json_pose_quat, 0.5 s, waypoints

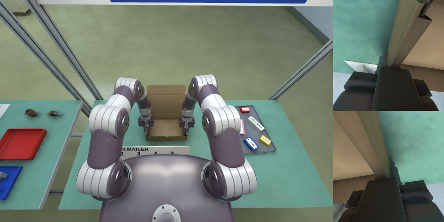R 367 -119 32, -39 -1 -92, 1 -100 1, 13. L 373 136 31, -40 -1 -92, 1 -100 1, 13. Base. Head 0 58. Camera 12 14 888, 53 -1 -85, 0 -100 1
{"right": {"position": [0.367, -0.119, 0.032], "rotation": [0.004, 0.980, 0.004, -0.200], "gripper": 0.013}, "left": {"position": [0.373, 0.136, 0.031], "rotation": [0.005, 0.979, 0.004, -0.205], "gripper": 0.013}, "base": [0.000, 0.000, 0.000], "head": [0.001, 1.013]}

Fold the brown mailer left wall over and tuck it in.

{"right": {"position": [0.368, -0.126, 0.031], "rotation": [0.000, 0.979, 0.003, -0.203], "gripper": 0.009}, "left": {"position": [0.373, 0.127, 0.030], "rotation": [0.003, 0.977, 0.002, -0.214], "gripper": 0.009}, "base": [0.000, -0.122, 0.002], "head": [0.001, 1.011]}
